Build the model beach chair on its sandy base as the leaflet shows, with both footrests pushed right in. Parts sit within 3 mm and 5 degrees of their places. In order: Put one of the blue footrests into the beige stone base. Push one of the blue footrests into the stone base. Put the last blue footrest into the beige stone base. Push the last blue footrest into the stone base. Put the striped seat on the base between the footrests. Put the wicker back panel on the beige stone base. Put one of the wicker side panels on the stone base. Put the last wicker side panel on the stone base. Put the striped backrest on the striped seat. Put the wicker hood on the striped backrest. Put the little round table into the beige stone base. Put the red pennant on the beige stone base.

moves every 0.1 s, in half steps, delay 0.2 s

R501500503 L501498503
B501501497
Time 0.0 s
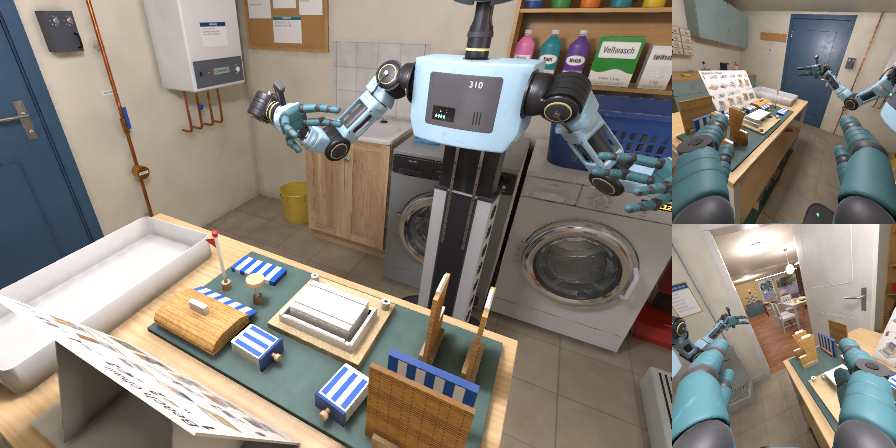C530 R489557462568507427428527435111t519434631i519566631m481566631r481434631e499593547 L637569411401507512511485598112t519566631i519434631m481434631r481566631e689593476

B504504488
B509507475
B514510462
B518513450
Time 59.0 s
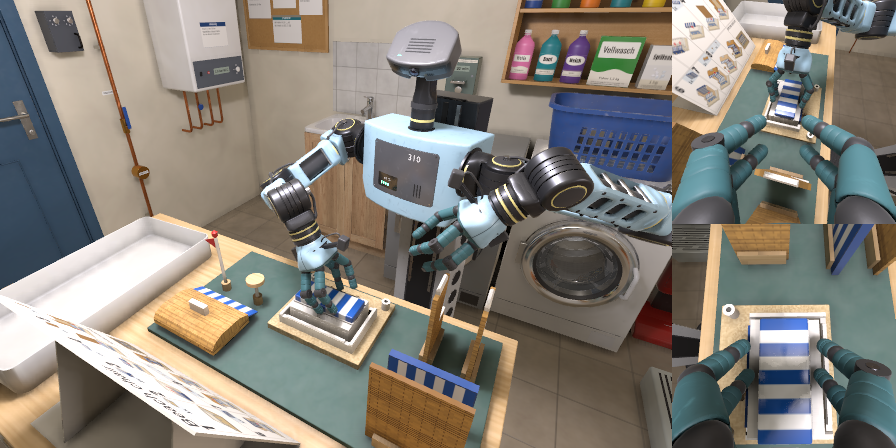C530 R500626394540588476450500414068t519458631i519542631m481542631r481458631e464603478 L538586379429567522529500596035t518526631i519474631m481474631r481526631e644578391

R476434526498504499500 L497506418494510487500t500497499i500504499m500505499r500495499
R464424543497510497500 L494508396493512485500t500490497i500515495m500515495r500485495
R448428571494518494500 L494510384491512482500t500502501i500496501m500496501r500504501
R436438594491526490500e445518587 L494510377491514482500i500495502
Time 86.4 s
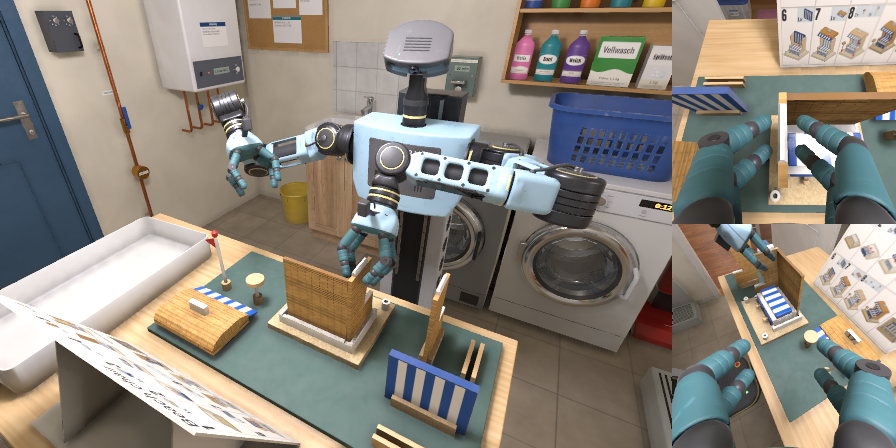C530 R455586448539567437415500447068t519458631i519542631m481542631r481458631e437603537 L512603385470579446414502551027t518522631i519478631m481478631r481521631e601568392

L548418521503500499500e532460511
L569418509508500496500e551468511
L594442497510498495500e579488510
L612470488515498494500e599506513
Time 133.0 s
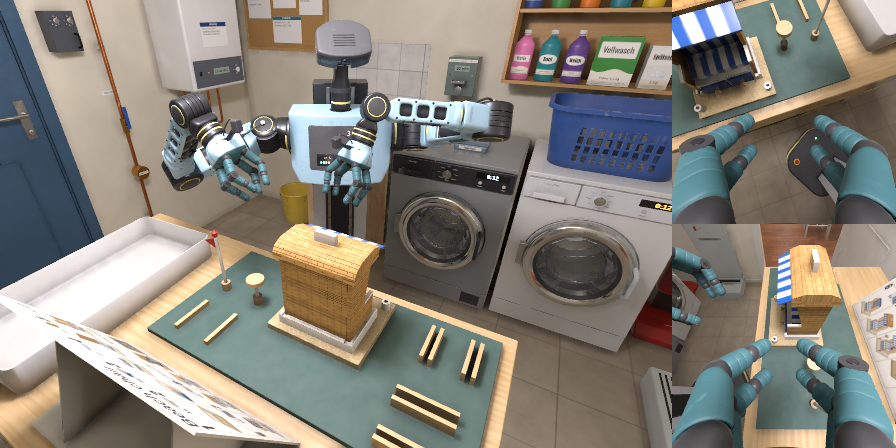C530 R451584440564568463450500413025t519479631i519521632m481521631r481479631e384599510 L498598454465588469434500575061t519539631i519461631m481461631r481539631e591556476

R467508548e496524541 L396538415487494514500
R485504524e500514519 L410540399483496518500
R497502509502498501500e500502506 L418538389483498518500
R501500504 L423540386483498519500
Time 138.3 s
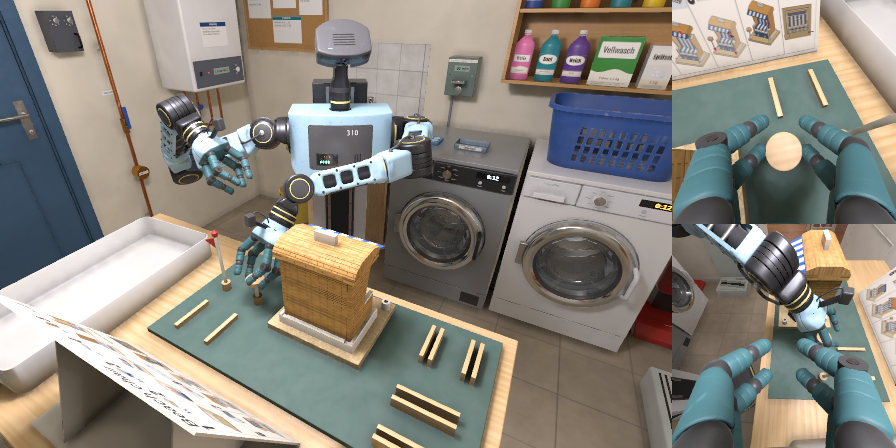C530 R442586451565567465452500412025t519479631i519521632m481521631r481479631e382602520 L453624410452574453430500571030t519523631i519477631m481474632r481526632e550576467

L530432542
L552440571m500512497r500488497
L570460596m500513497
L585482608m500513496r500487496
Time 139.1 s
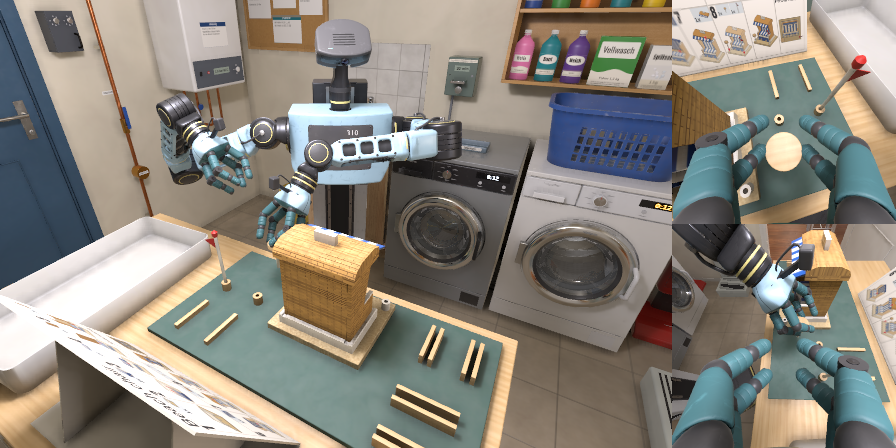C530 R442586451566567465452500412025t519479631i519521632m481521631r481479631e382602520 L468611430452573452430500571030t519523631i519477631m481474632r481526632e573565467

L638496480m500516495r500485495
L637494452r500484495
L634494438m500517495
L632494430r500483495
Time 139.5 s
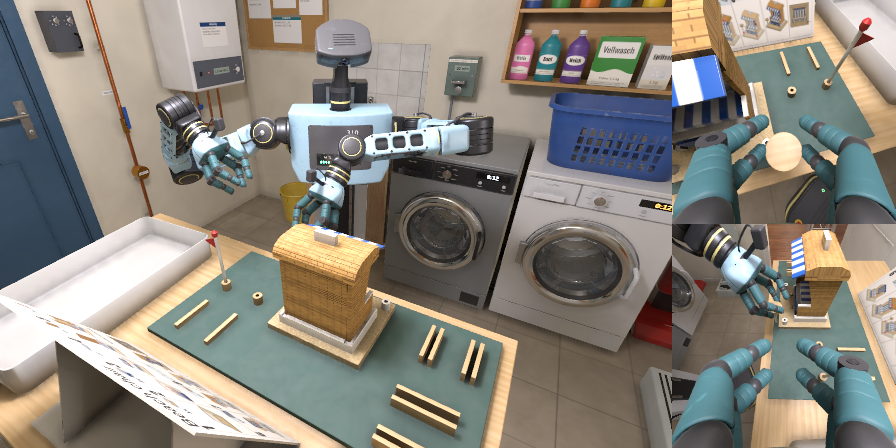C530 R442586451566567465452500412025t519479631i519521632m481521631r481479631e382603520 L489610432452573452430500571030t519523631i519477631m481474632r481526631e593565473

L632494430m500518495
L631494427m500518494r500482495
L631494427m500519494
L611498418r500481494
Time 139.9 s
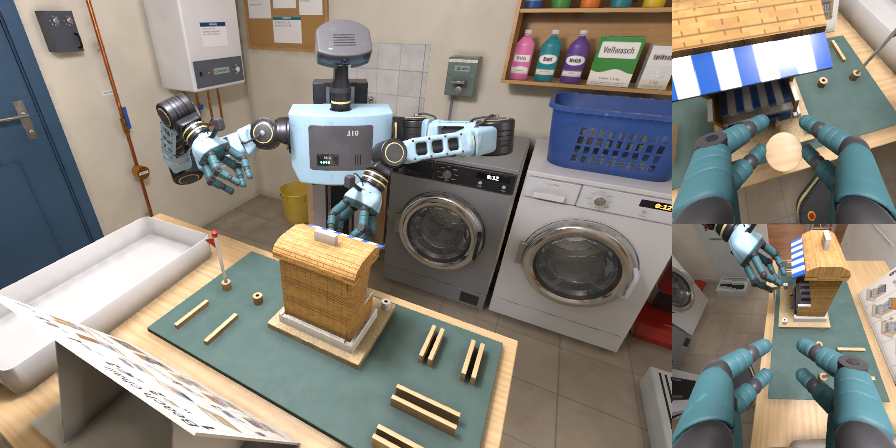C530 R442586451565567465452500412025t519479631i519521632m481521631r481479631e382603520 L510609421452574453430500571030t519523631i519477631m481474632r481526631e607569481

L577508406e501514498
L541522413m500520494r500480494e481512481
L514534435m500520493
L502532465m500521493r500479494
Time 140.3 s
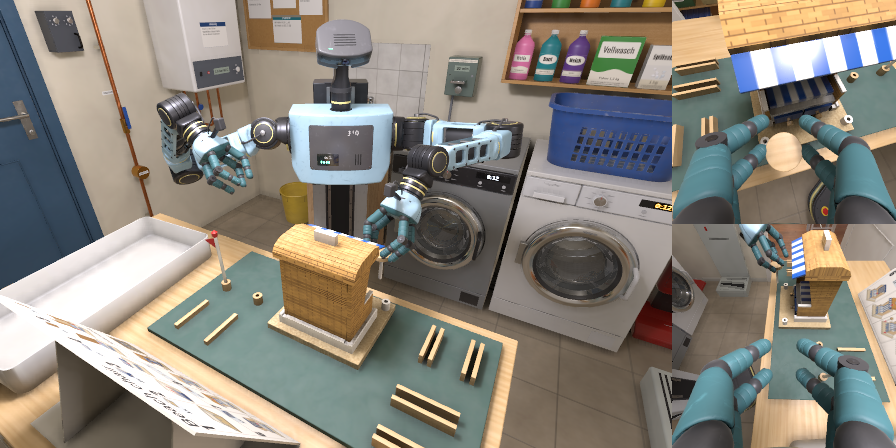C530 R442586451565567465452500412025t519479631i519521632m481521631r481479631e382602520 L526610408452574453430499571030t519523631i519477631m481474631r481526631e610572483

L498522489
Lm500522493r500478493
L499502502
Lr500477493
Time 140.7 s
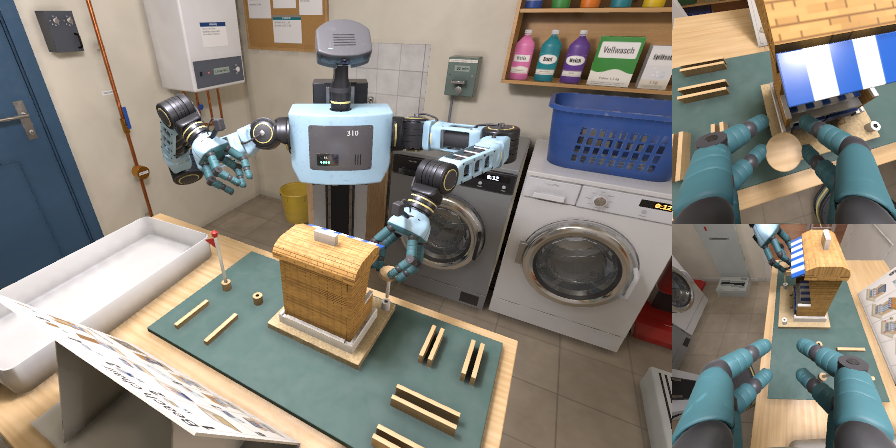C530 R442586451565567465452500412025t519479631i519521632m481521631r481479631e382602520 L527614401452574453430500571030t519523631i519477631m481475631r481526631e608573481

Lm500523492
Lr500476493
Lm500524492r500476492
Lr500475492
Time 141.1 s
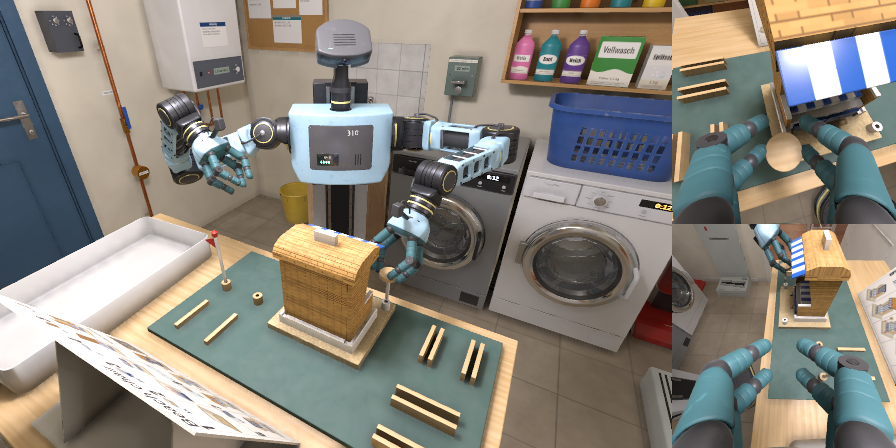C530 R442586451565567465452500412025t519479631i519521632m481521631r481479631e382602520 L527615401452574453430500571030t519523631i519477631m481475631r481526632e608573481

hold
Lm500525491r500474491
hold
Lm500526491
Lr500473491
hold
L501500504m500527490r500472490
hold
Lm500528490
L501498503r500471489
Lm500529489
hold
Lr500470489
L499502502m500530489r500470488
L500504500500502500500m500530488
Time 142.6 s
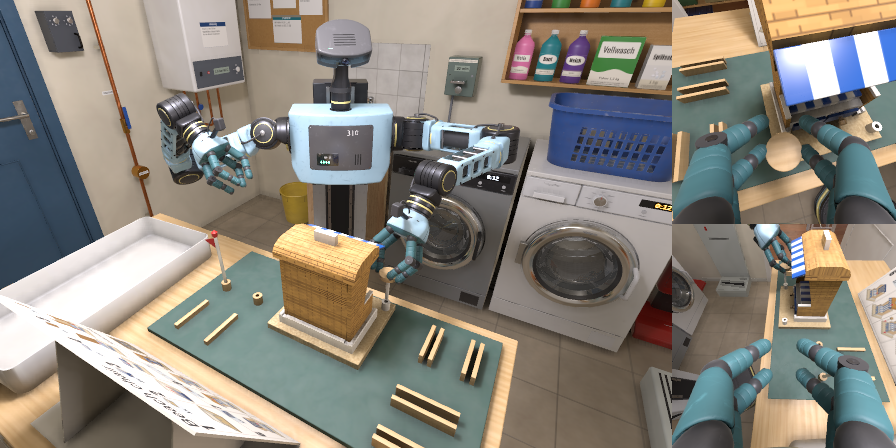C530 R442586451565567465452500412025t519479631i519521632m481521631r481479631e382602520 L527615401452574453430500571030t519523631i519477631m481475631r481525632e608573481

L500508500r500469488
L500508500m500531488r500469487
L501510503
L501510504m500532487r500468487
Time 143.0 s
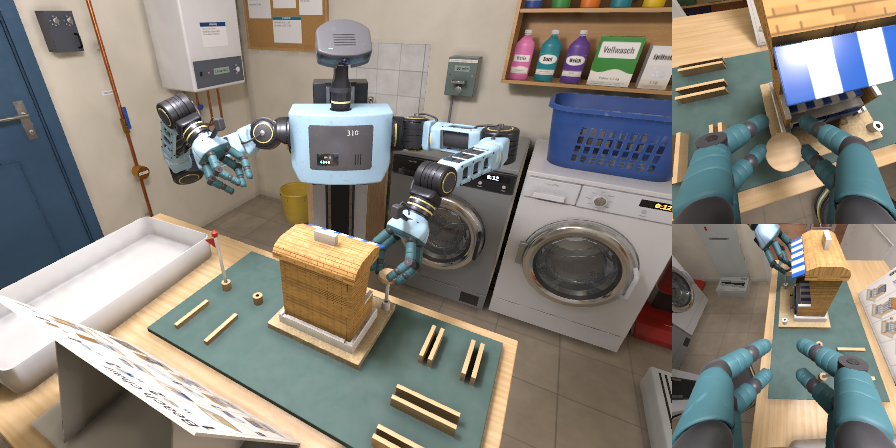C530 R442586451565567465452500412025t519479631i519521632m481521631r481479631e382602520 L526616401452574453430500572030t519523631i519477631m481475631r481525632e607574481

L501516504
L501520503r500468486
L501524503m500533487r500467486
L501524503m500533486
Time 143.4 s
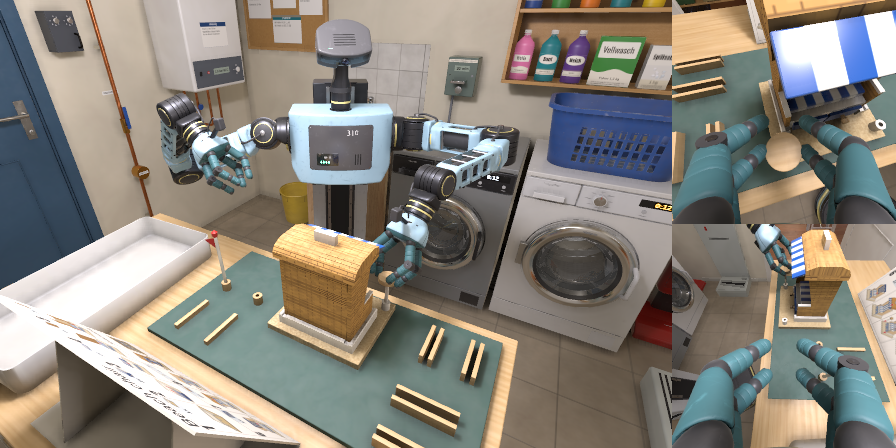C530 R442586451565567465452500412025t519479631i519521632m481521631r481479631e382602520 L526618401452574453430500572030t519523631i519477631m481475631r481525632e607575481

L501518503
Lm500534486r500467485
Lr500466485
Lm500534485
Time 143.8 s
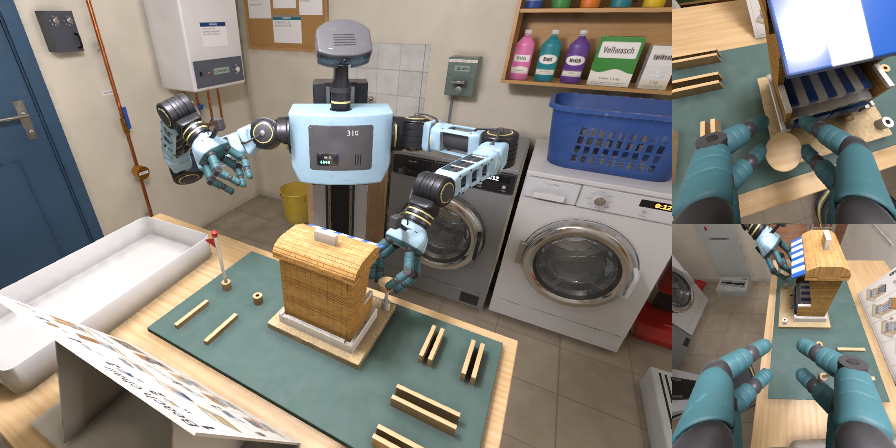C530 R442586451565567465452500412025t519479631i519521632m481521631r481479631e382602520 L526622401452574453430500572030t519523631i519477631m481475631r481525632e607576481

Lm500535485
Lr500465484
Lt500512500i500488500m500524490r500476489
Lm500523491r500478490
Lm500521491r500480491
Lm500520492r500481492
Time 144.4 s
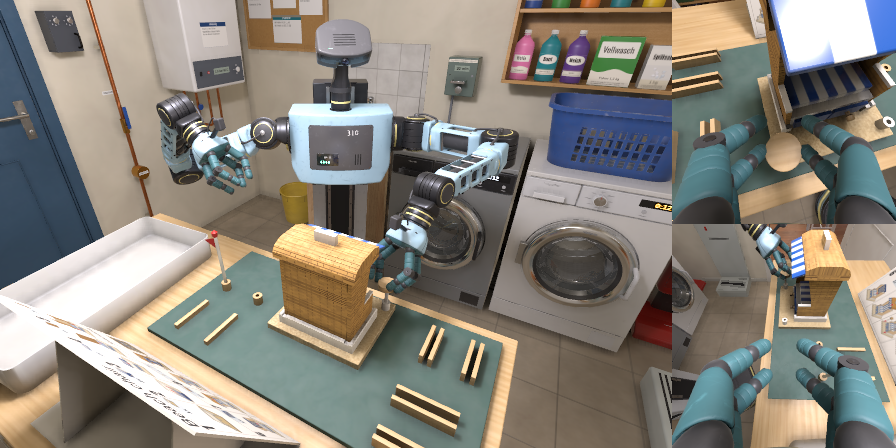C530 R442586451565567465452500412025t519479631i519521632m481521631r481479631e382602520 L526622401452574453430500572046t519532631i519469631m481474631r481525631e607576481

Lm500518493r500483493
Lm500516494r500484494
Lm500515494r500486495
Lm500513495r500488496
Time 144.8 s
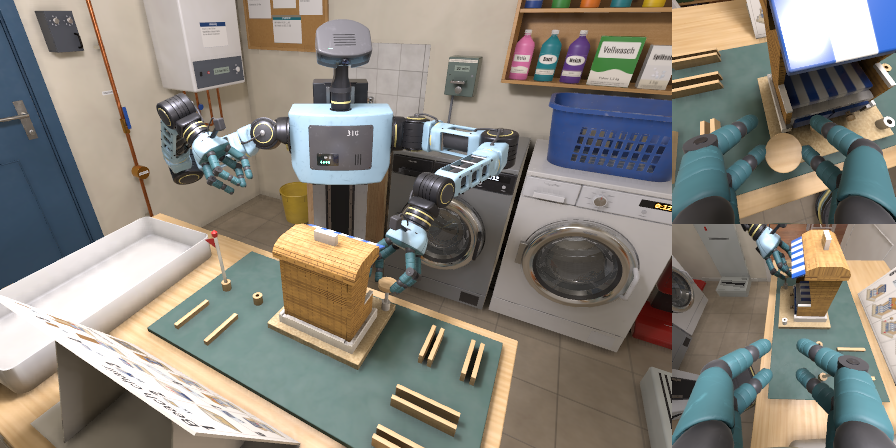C530 R442586451565567465452500412025t519479631i519521632m481521631r481479631e382602520 L526622401452574453430500572053t519535631i519465631m481474630r481526629e607576481

Lm500512496r500489497
Lm500510497r500491498
Lm500508498r500492498
Lm500507499r500494499
Lm500505499r500495499
Lm500503500r500497500
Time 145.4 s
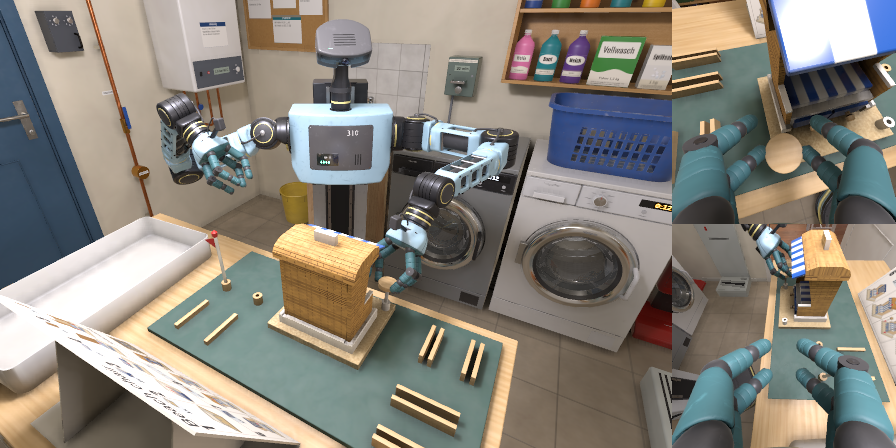C530 R442586451565567465452500412025t519479631i519521632m481521631r481479631e382602520 L526622401452574453430500572053t519535631i519465631m481473630r481527630e607576481

Lm500502500r500498500
Lm500501500r500500501
Lm500499501r500501501
Lm500498501r500502501
Lm500497501r500503500
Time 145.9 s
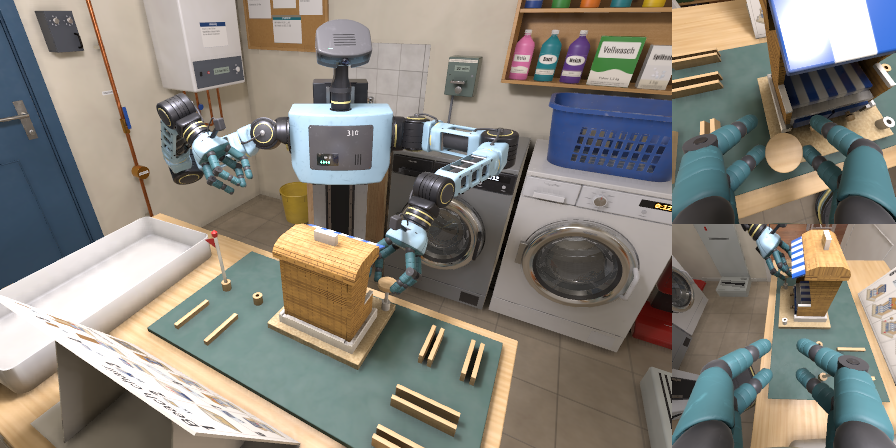C530 R442586451565567465452500412025t519479631i519521632m481521631r481479631e382602520 L526622401452574453430500572053t519535631i519465631m481472630r481528631e607576481

Lm500495501r500505500
Lm500494500r500505500
Lr500504500
Lm500497500
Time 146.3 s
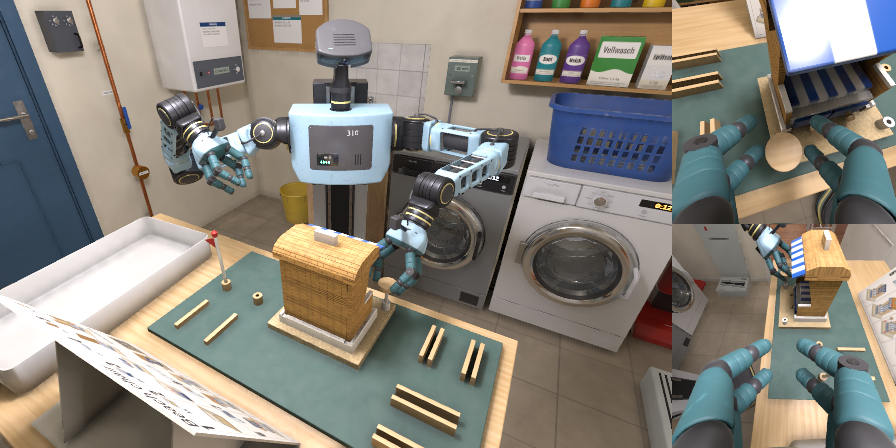C530 R442586451565567465452500412025t519479631i519521632m481521631r481479631e382602520 L526622401452574453430500572053t519535631i519465631m481468631r481532631e607576481

hold
hold
hold
hold
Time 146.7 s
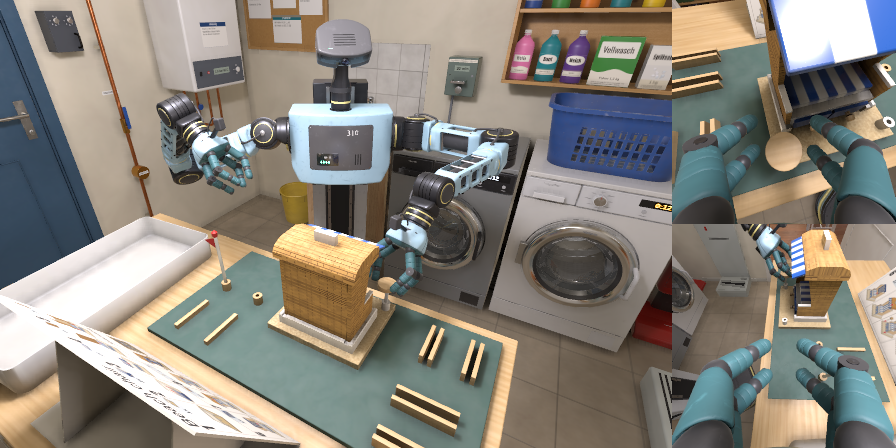C530 R442586451565567465452500412025t519479631i519521632m481521631r481479631e382602520 L526622401452574453430500572053t519535631i519465631m481465631r481534631e607576481

hold
R482500504 L511484512
R461500503 L519470526
R435500505 L520458553499500502500
R416500505 L507458577499502502500
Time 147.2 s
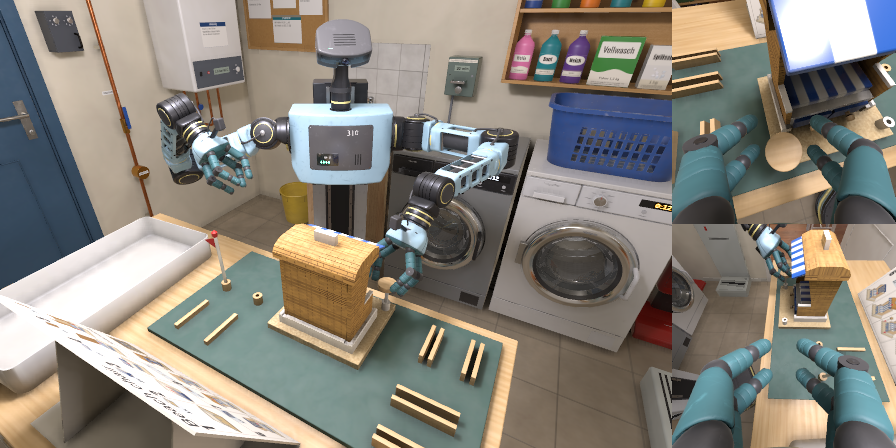C530 R441586451565567465452500412025t519479631i519521632m481521631r481479631e383604520 L527621402452574453430500572053t519535631i519465631m481465631r481534631e609575482

R406500503 L467472584496502505500
R402500502e497498516 L424490578494504506500e496486501
R415500502e490484522 L390504566493504508500
R430500501e489480519 L373510555490504509500
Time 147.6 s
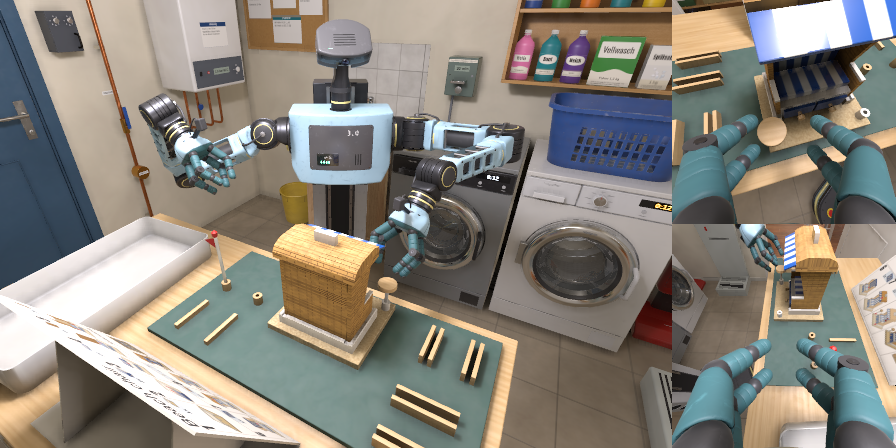C530 R428586452566566464452500412025t519479631i519521632m481521631r481479631e383606522 L526615412451573452431500572053t519535631i519465631m481465631r481534631e613574486

R457500502e492484510 L366510551490504509500
R480498504e496492505 L366510551490504511500
L367510549490504511500
L367510549490506511500
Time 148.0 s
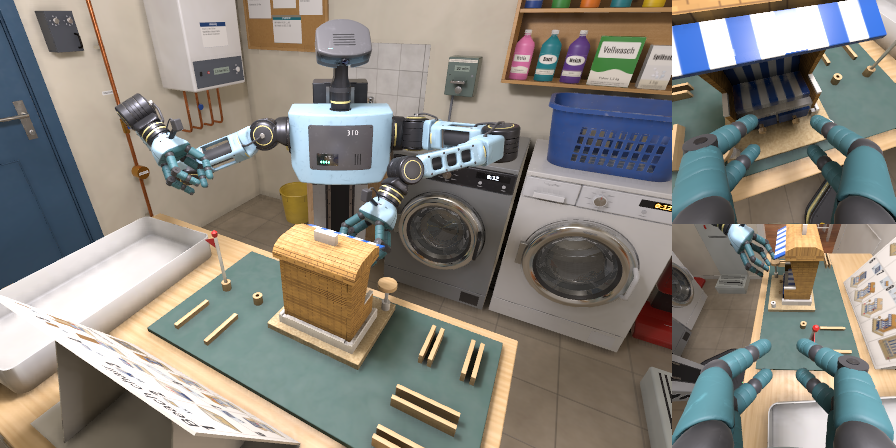C530 R417586452566566465452500412025t519479631i519521632m481521631r481479631e382604524 L506616421447568450432501573053t519535631i519465631m481465631r481534631e604572478

L365510548490506511500
L365508546488504511500
L365508546488504511500
L365510546488504511500
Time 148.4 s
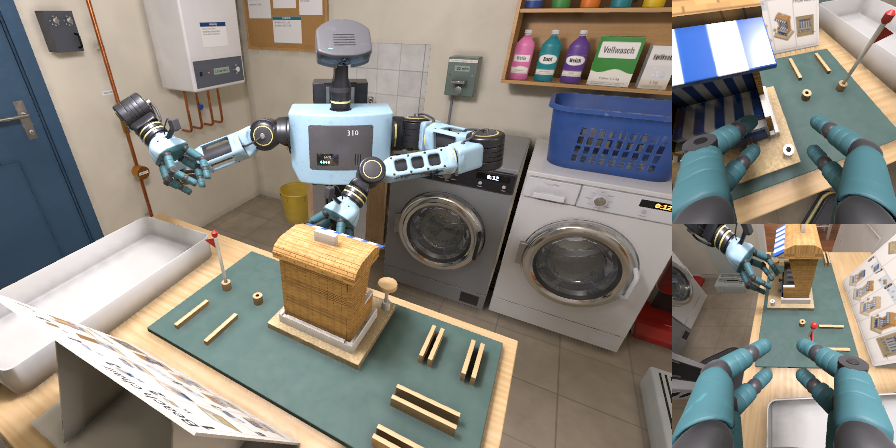C530 R417586452565567465452500412025t519479631i519521632m481521631r481479631e382604525 L485618428442562448434501575053t519535631i519465631m481465631r481534631e589576470

L365510546490504511500e382532474
L364508539490504511500
L365510517490502509500
L372514491491502507500
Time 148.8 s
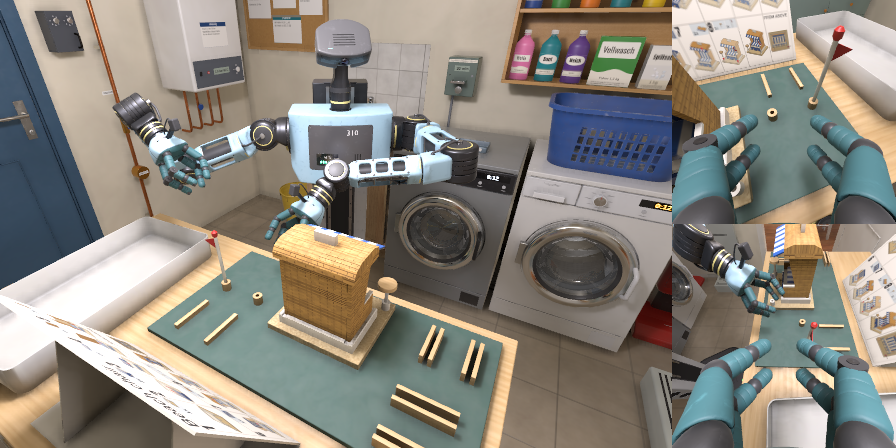C530 R417586452565567465452500412025t519479631i519521632m481521631r481479631e382604524 L463620435438556446435502576053t519535631i519465631m481465631r481534631e571581465

L395522474
L424524467
L458520475
hold
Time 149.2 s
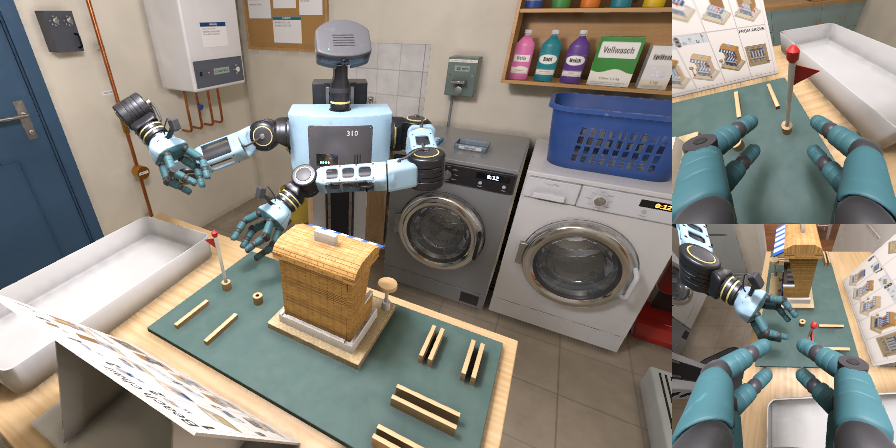C530 R416586452565567465452500412025t519479631i519521632m481521631r481479631e382604524 L442622434436552444436503577053t519535631i519465631m481465631r481534631e553585466

hold
L503500499499500502500
hold
hold
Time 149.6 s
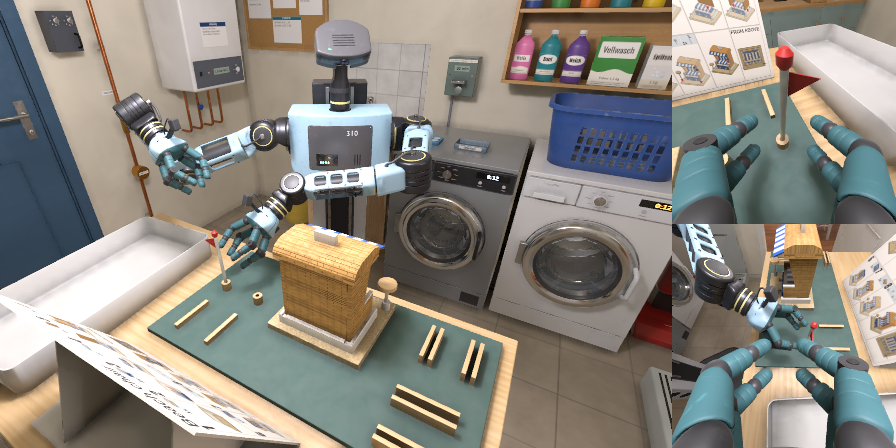C530 R417586452565567465452500412025t519479631i519521632m481521631r481479631e382604524 L439624431435551444436503577053t519535631i519465631m481465631r481534631e550586466

L492506493
L482514485498500499500
L471522475
L468526470
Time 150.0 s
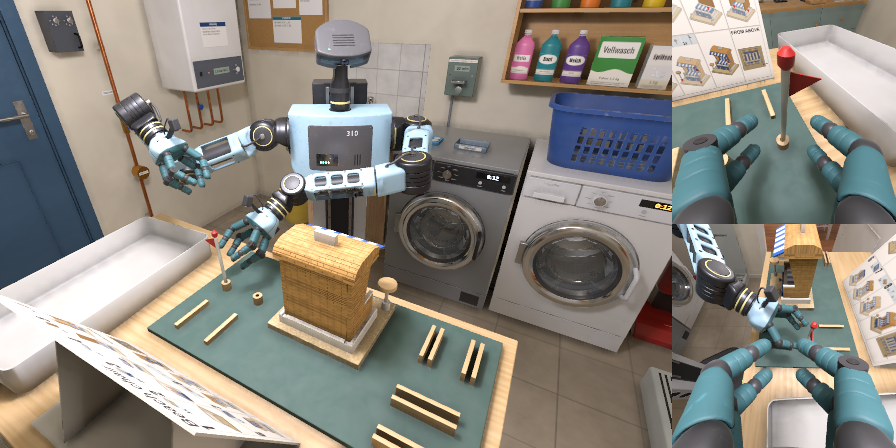C530 R417586452565567465452500412025t519479631i519521632m481521631r481479631e382604524 L438625430435551444436503577053t519535631i519465631m481465631r481534631e549587467

L471524473498498499500
L477518479
L487510489
hold
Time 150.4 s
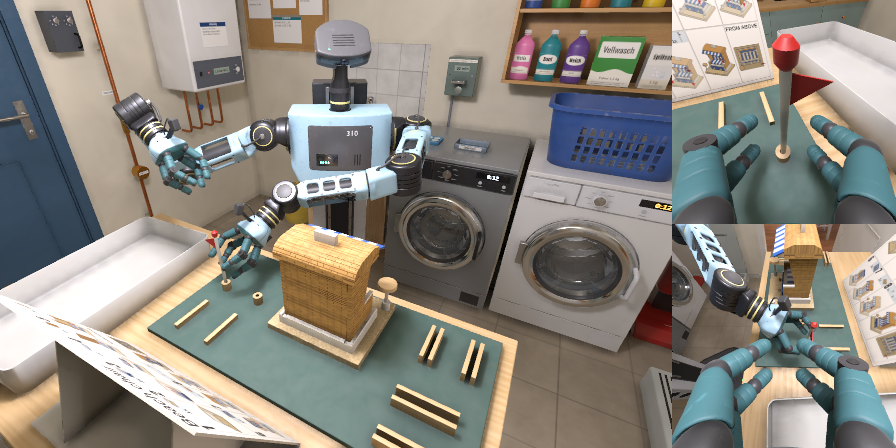C530 R417586452565567465452500412025t519479631i519521632m481521631r481479631e382604524 L433629425435551443436503576053t519535631i519465631m481465631r481534631e543589469

hold
hold
hold
Lt500495500i500505500m500505500r500495500
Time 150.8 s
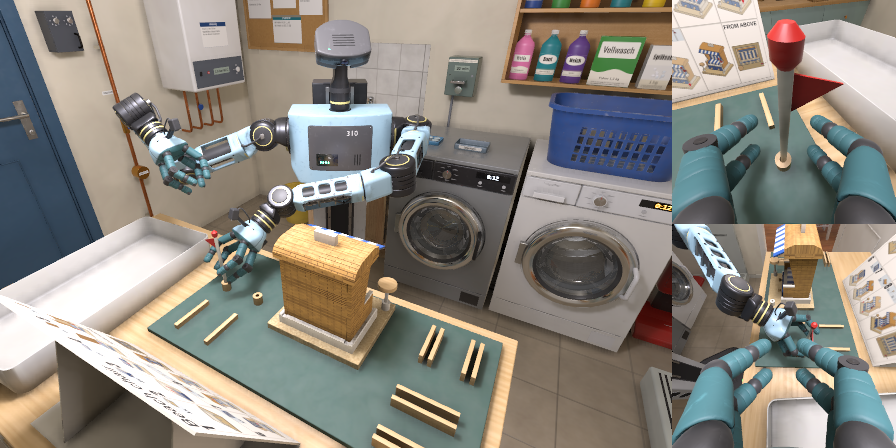C530 R417586452565567465452500412025t519479631i519521632m481521631r481479631e382604524 L431630424436551443435504576053t519535631i519465631m481465631r481534631e542590469

hold
Lt500495500i500505500m500505500
Lt500495500i500505500m500505500r500495500
Lt500495500i500505500m500505500r500495500
Lt500495500i500505500m500505500
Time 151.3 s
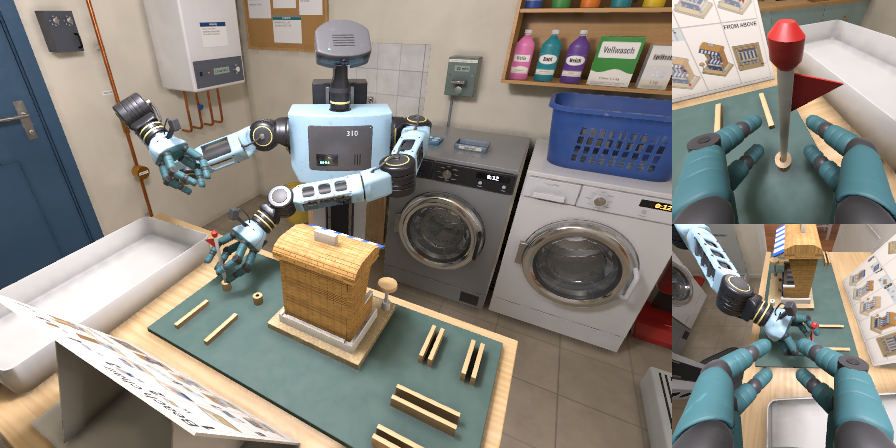C530 R417586452565567465452500412025t519479631i519521632m481521631r481479631e382604524 L431630424436551443435504576042t519529631i519470631m481470631r481530631e542590469

Lt500494500i500505500m500505500r500495500
Lt500494500i500505500m500505500r500495500
Lt500494500i500505500m500505500
Lt500494500i500505500m500505500r500496500
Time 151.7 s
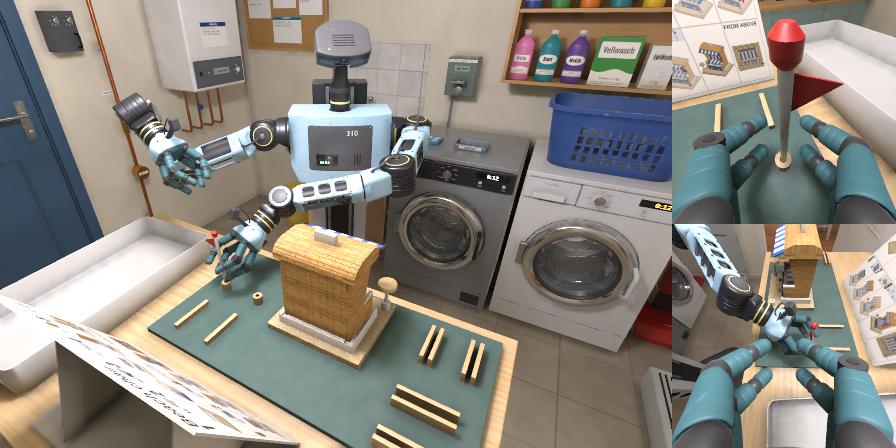C530 R417586452565567465452500412025t519479631i519521632m481521631r481479631e382604524 L431630424436551443435504576029t519522631i519476631m481476631r481524631e542590469

Lt500494500i500505500m500505500r500496500
Lt500494500i500505500m500505500r500496500
Lt500494500i500505500m500505500r500496500
Lt500494500i500505500m500505500r500496500
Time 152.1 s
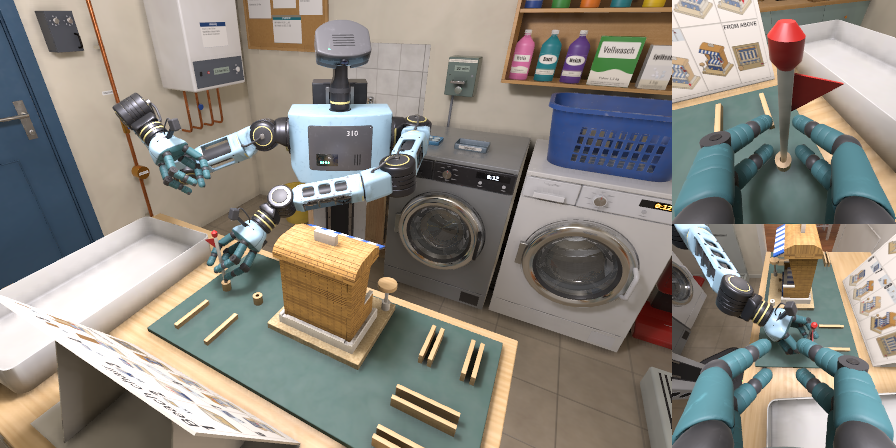C530 R417586452565567465452500412025t519479631i519521632m481521631r481479631e382604524 L431630424436551443435504576016t519514631i519482631m481482631r481519631e542590469

Lt500494500i500505500m500505500r500496500
Lt500494500i500505500m500505500r500496500
Lt500495500i500505500m500505500r500496500
Li500505500m500505500r500496500
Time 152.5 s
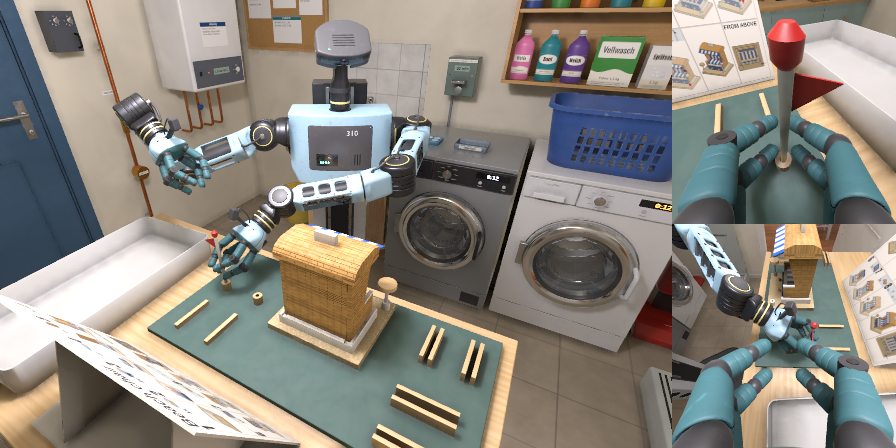C530 R417586452565567465452500412025t519479631i519521632m481521631r481479631e382604524 L431630424436551443435504576003t519507631i519488631m481488631r481515631e542590469

Li500505500m500505500r500496501
Li500506500m500501500r500496501
Lt500496498i500504498m500505498r500497498
Lt500495498i500505497m500506497r500496497
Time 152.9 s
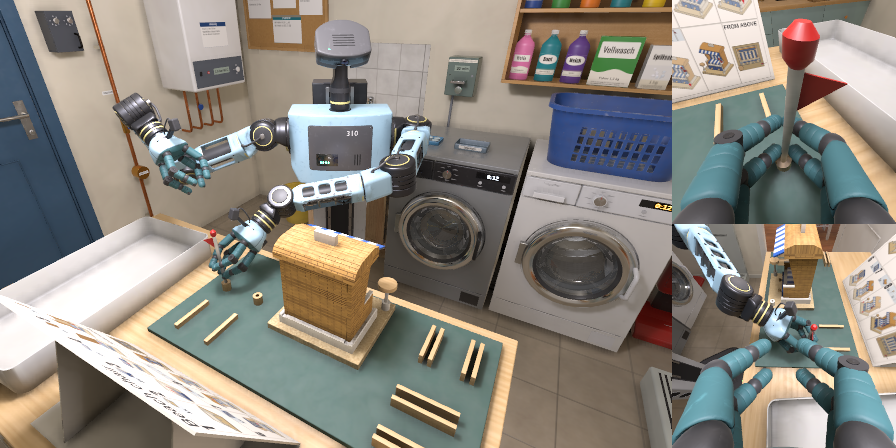C530 R417586452565567465452500412025t519479631i519521632m481521631r481479631e382604524 L431630424436551443435504576000t519505632i519491632m481490632r481512632e542590469

hold
Lt500496498
L501496503
L501486503
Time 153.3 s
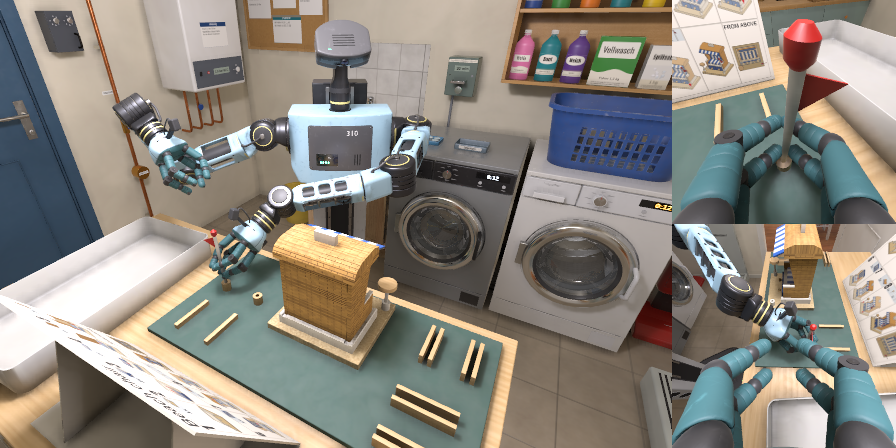C530 R417586452565567465452500412025t519479631i519521632m481521631r481479631e382604524 L431630424436551443435504576000t519504631i519491631m481491631r481512631e542590469

L499472504
L499454504
L502442505t500494497i500509496m500509496r500491497
L524434517t500491496i500513494m500513494r500487495
L550434528501500503500
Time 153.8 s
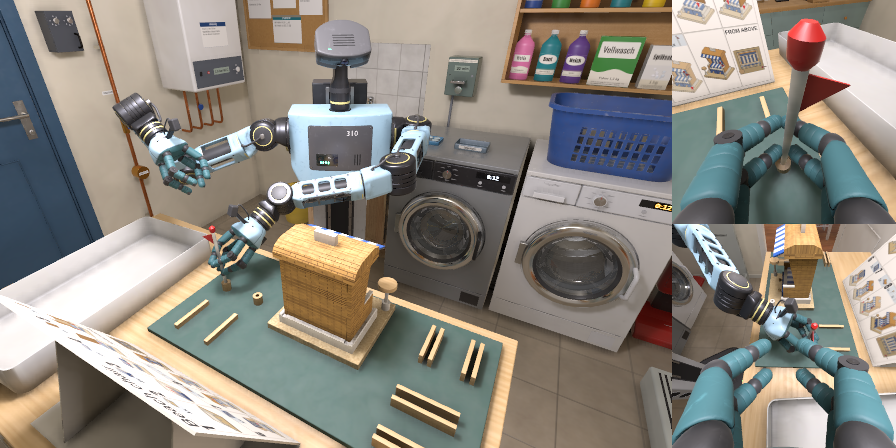C530 R417586452565567465452500412025t519479631i519521632m481521631r481479631e382604524 L431626424436551443435504576000t519504631i519491631m481492631r481512631e542587469

L581450541r500488495
L605470545501502503500e609478479
L620484539501502503500
L627490529503504503500t500492496
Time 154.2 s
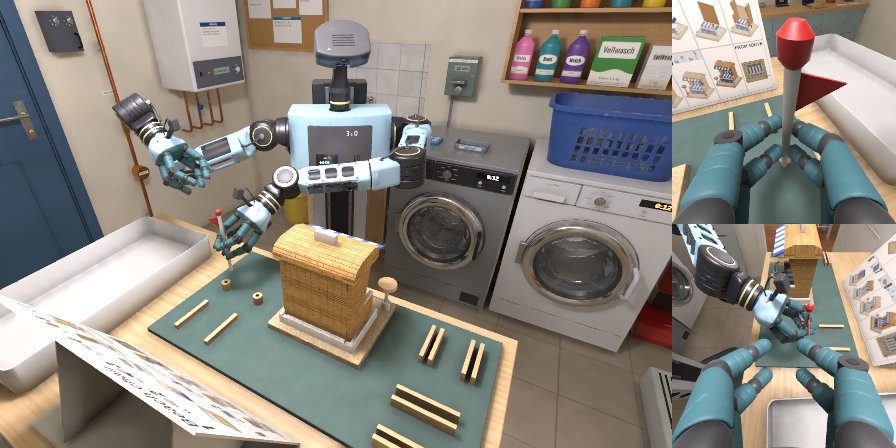C530 R417586452566567465452500412025t519479631i519521632m481521631r481479631e382604524 L439617429435551443435503576000t519503631i519491631m481492631r481511630e553582466

L631494514503504503500
L632492497505504504500t500495497i500509496m500509496r500492497
L632492485505504504500t500498499i500504498m500504498r500497499
L631492476505506504500e631484537
